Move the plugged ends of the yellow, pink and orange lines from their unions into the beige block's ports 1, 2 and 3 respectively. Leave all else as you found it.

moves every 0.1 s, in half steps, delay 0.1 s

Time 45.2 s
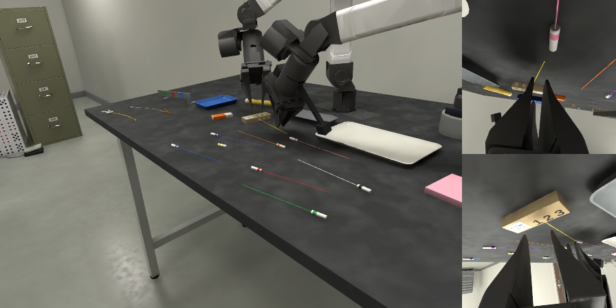C524 R514563469502583444600495497028 L524565441474571565408503460013

R556478410502462496500 L544420406503482506500
R568484375502448496500 L554420379506476510500
R571492352503438499500 L554430363508472515500
R571506339505434498500 L558458354506470515500
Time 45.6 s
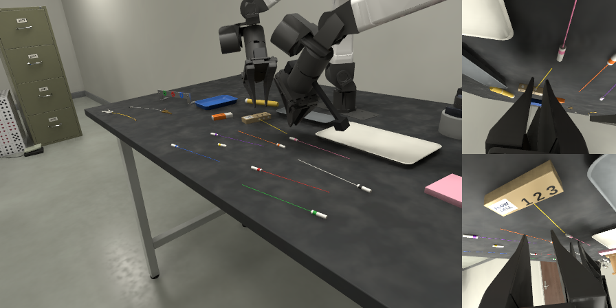C524 R518560457510583445599497514028 L533560430473573562410505456013

R559514336506434501500 L562486356504472514500
R547522355507444504500 L554506370502478513500
R534532378505454503500 L542514393501482514500
R525538416506468501500 L522508421500488516500
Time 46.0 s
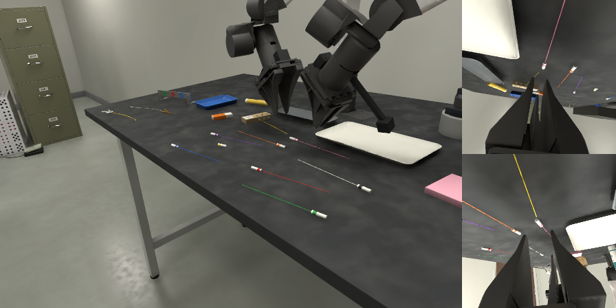C524 R529562436529583453589495546028 L544560410466573559416504446013

R519540449506480501500 L504500450
R511532476 L494490474502496517500
hold
R501518498504500500500
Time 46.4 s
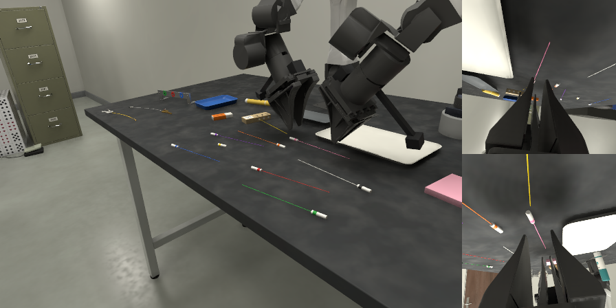C524 R532565427534584458583494556028 L547563402462573557418502443013

hold
hold
R506516501501500498500 L496506498499498502517
R507518499497498496500 L504530502497498496500
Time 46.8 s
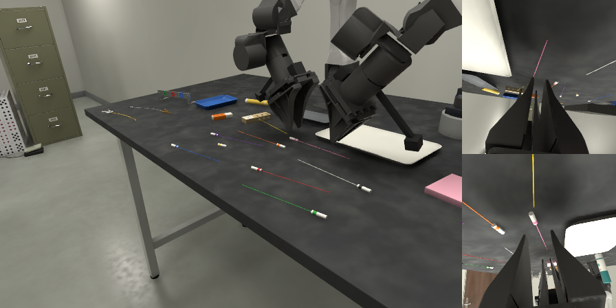C524 R532566427534584458583494556028 L547563403461571558418501443013

R508526498495498497500 L508544502
R506532497493496496500 L509556500
R505536496 L510564499497496494500
R503540495 L512568495
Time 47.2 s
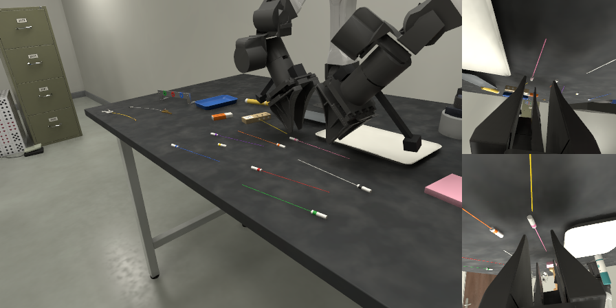C524 R532568428535584457583494556028 L547564403461571558418501443030

R504538497 L515566494496496491500
R503536499496498498500 L515558494495496493500
R503528499 L514548496495496493500
hold
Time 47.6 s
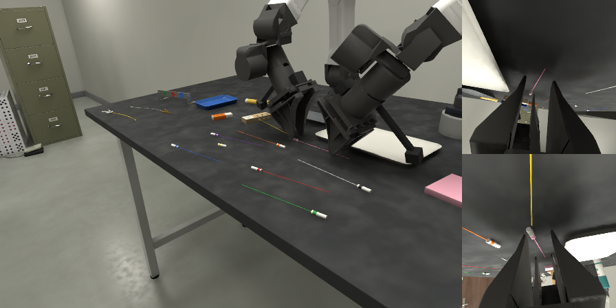C524 R533572428536583457582494557028 L548570403462573557418502443030

L511538497
hold
R503520499498500499479
hold
hold
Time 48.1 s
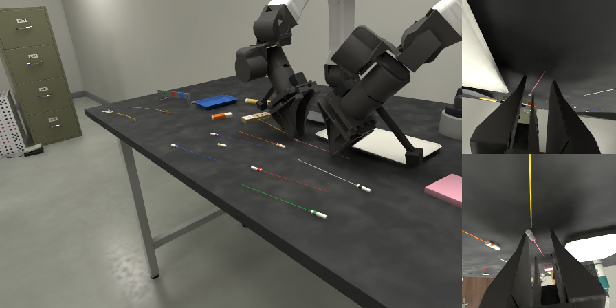C524 R532572427534583456582496557009 L548570403462573557419503442030

hold
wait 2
R515522515507498495500 L512516504498498499483
R519524524513498493500 L512496511501498503500
R521526525 L514492512
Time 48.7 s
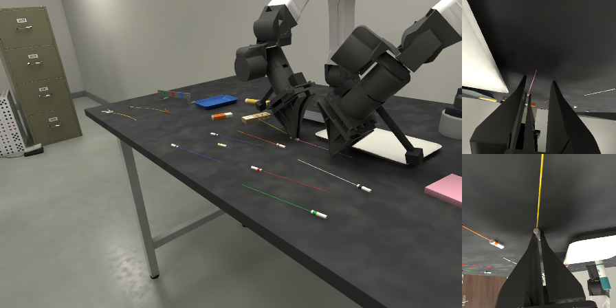C524 R532572427534583456582496557005 L548570402461573557419502442014

hold
hold
hold
hold
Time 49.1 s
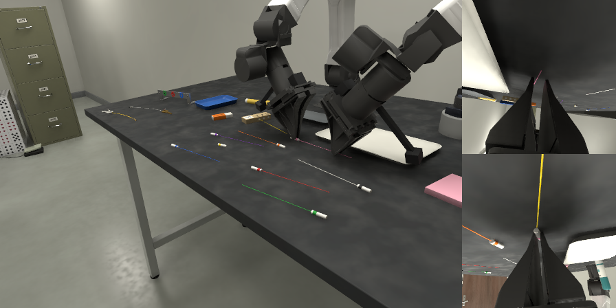C524 R532572427535583456582496557005 L548570404461573557419502442013

hold
R530542537517498489500 L520500504500502496487
R539554546522498485500 L529504505501504494500
R540558549525498484500 L530504503499506493500
R539558550 L533508497499504490500
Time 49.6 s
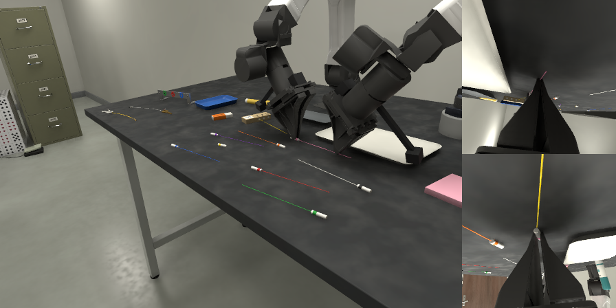C524 R532572427535583456582496557005 L549570404461573557419502442000

R528562561529500488500 L553528474491500479500
R517564573533502493500 L573550449483496468500
R512566579537502495500 L588566425477492458500
R509566580540502497500 L598576407473490453500
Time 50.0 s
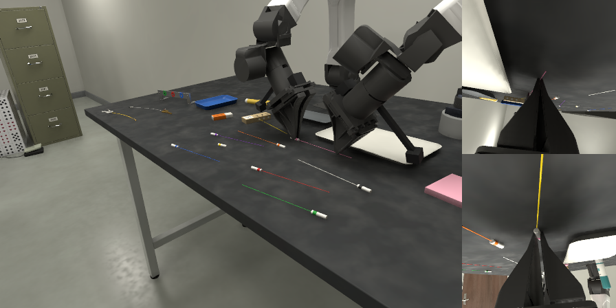C524 R532572427535582455582496556005 L549570403461573557419502442000

R509566580 L596576415472488455500
L593574425473488458500
L590574430473490458500
L589574432474494459500
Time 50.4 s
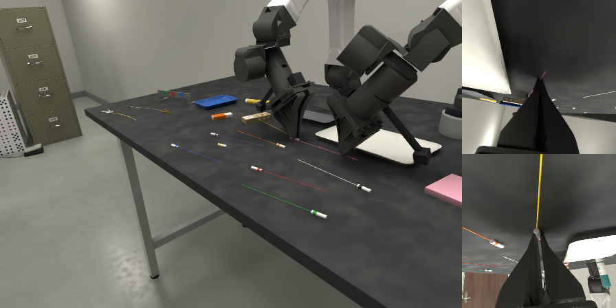C524 R532572427535582455583496556005 L551571400462575555420504440000

L585572432475496462500
L579570434478496465500
R512566579540500497500 L575564436480496469500
R514564576 L567556443483498473500
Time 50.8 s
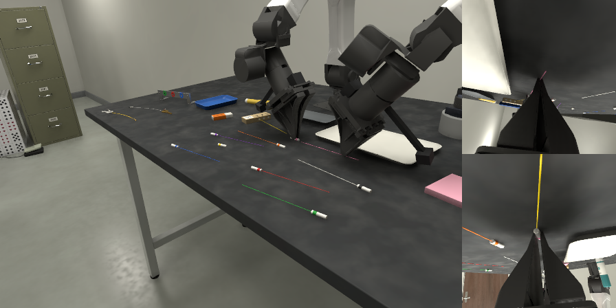C524 R532572427535582455583496556005 L552571399462575555420504440000

R518564571537500495500 L552540458487500482500
R522562564533498493500 L535522473493502492500
R527558555530498491500 L524508486497504496500
R529552547526498489500 L516494495501506503500
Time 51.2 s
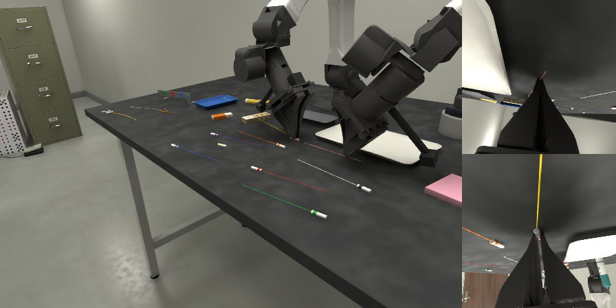C524 R532572427535582455583496556005 L552570398462574556419503441000

R529546543524498490500 L513490498501506503500
R526544539 L509488500503506504500
R526542539523498492500
hold
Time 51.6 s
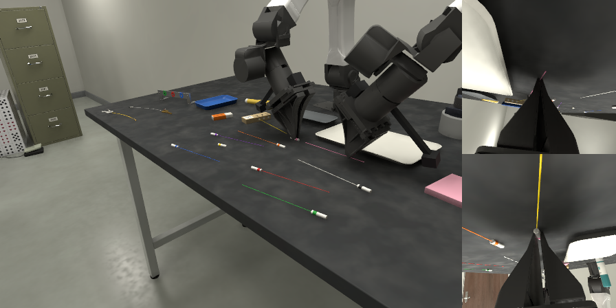C524 R532572427535582455583496556005 L553570398462573556418502442000

R526542541523498492500
hold
R523538537520498493519 L504486500
R514516521509500496500 L496476503503502504500
R505492503498502499500 L486462504503500506500
R512480504497502496500 L484450505
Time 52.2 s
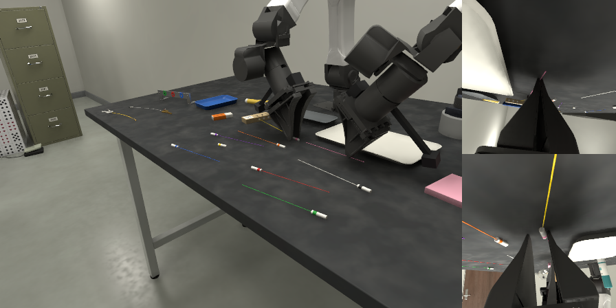C524 R531572426534582453583498556024 L553570398462573557418502442000

R510472503 L484438505
R510462503 L483424511
R505450503 L484420521503502506500
R498440504497502501500 L479438539502504501500
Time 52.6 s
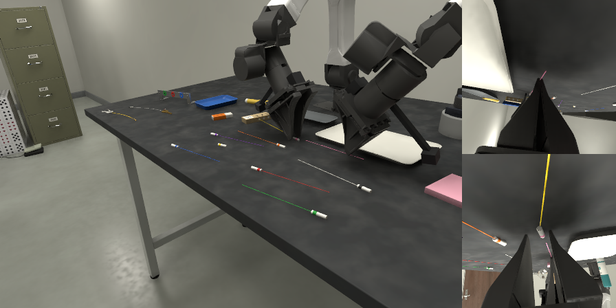C524 R532571427535581453583497556024 L552566399462573557418502442000

R492436511496504503500 L469464561497506496500
R491444543501512503500 L454484593497512494500
R489458583507524499500 L439506626495516493500
R480470621508540498500 L432530647496524491500
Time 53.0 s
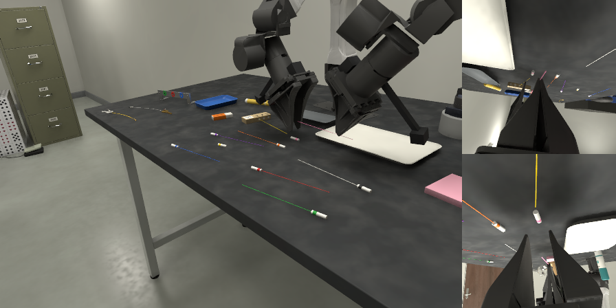C524 R531564428533581452584498554024 L546557406461570560416500445000

R469478649511554497500 L435540658496528491500
R465488670509562496500 L440544654496528491500
R465498679509566496500 L447546640497526494500
R452506669507564499500 L464550612495522493500
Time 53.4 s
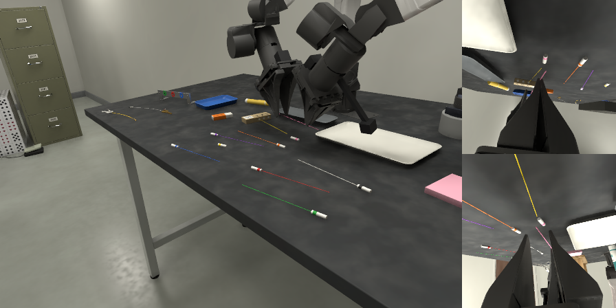C524 R525561446520582447595497531024 L534560427468570563411500454000

R444516654506556501500 L485558578496518491500
R459528621504544500500 L501564544
R477538590505530496500 L512564520
R487536557503518495500 L514554508
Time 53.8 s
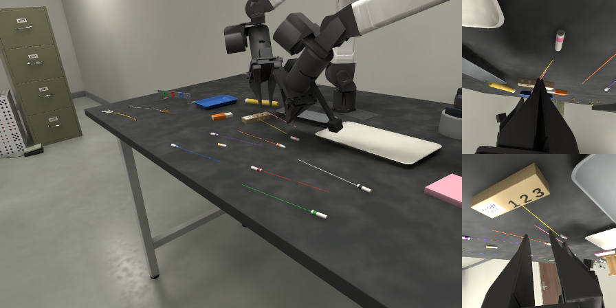C524 R519562466505583445600496502024 L529565439472571565408500460000

R492528532
hold
R498516508
hold
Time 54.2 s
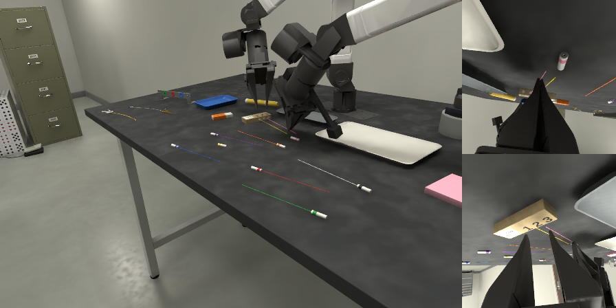C524 R517565471503583445600494496024 L530568439474572564408501461000

hold
R504512497499502502482 L505510516501504498500
R506510489496504503500 L505500525505504498500
R508518489496504500500 L504494534507504499500
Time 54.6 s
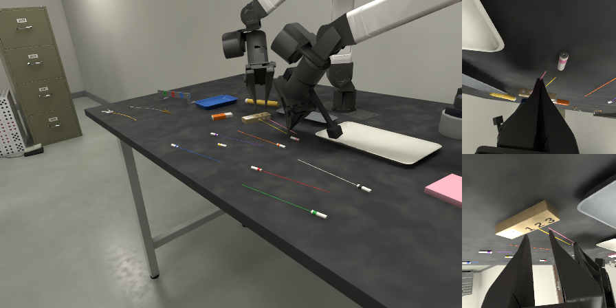C524 R517566471502584445600495496024 L530568439474572564408501461000

R508524489495504497500 L507490542509506500500
R505522491495504497500 L507490545511506501500
R501520494497504496500 L511496542509506500500
R505522496 L510502535
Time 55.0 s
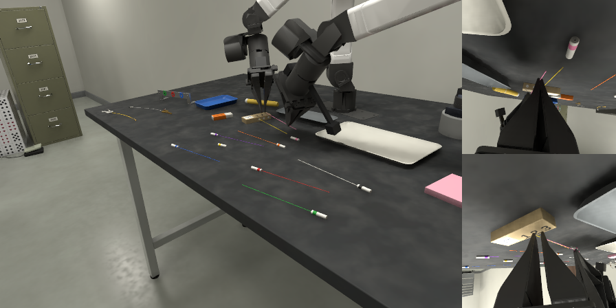C524 R518568470502583445600494496002 L530565443474570566407501462000

R507524499501502494500 L509504530
R511526501 L505504525505504498500
R512528504502502492500
hold
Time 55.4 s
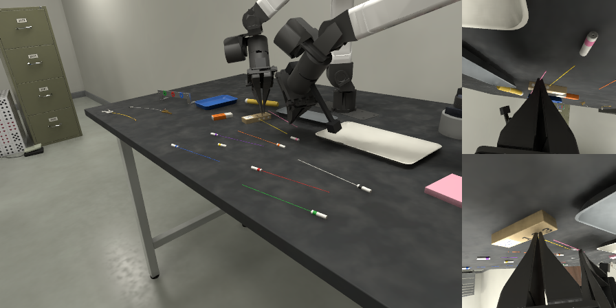C524 R518568470502583445600494495002 L532565444475570567407501463000

R513528505
hold
L501512514
L501512512
L501508503500502500500
L501504494499504502500
L502506492496504503500
L503508490
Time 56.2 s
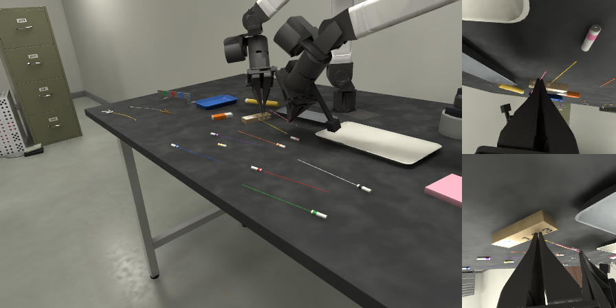C524 R518568470502583445600494495002 L531564445474569568407501464000

hold
L507510492
hold
hold
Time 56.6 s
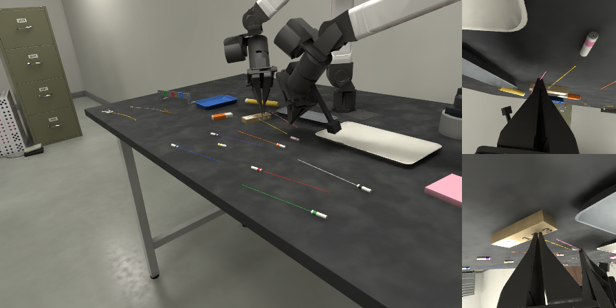C524 R518568470502583445600494495002 L532565444475570567407501465000

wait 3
L494494506504502505500
L491494513510504507500
L489496517513504509500
L490498519513506509500
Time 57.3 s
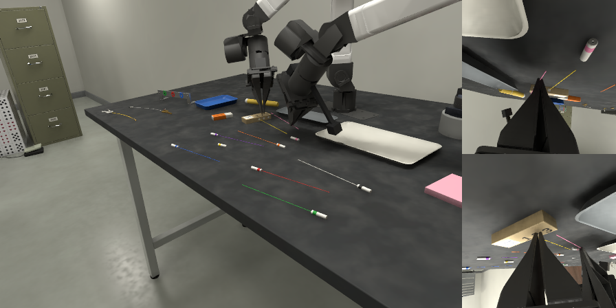C524 R518568470502583445600494495002 L531566444475570567406500465000

L492500519514506508500
hold
hold
L497494510
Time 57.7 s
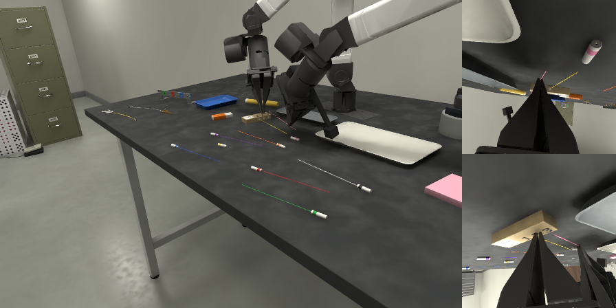C524 R518568470502583445600494495002 L530566446474566570406499466000

hold
hold
hold
hold
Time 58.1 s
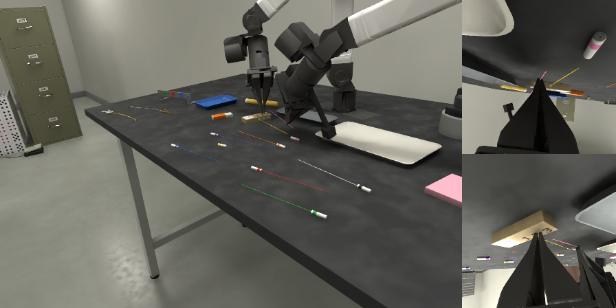C524 R518568470502583445600494495002 L530566446473565571406498466000

L505490498502498496500
L506484494499496493500
L508484493499496490500
L512486491497494489500
hold
L506482497499496493500
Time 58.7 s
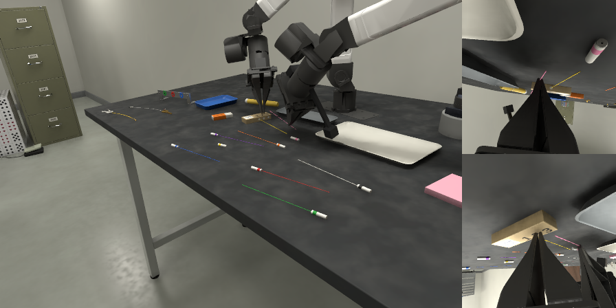C524 R518568470502583445600494495002 L531566445475567570406501465000

hold
hold
hold
hold
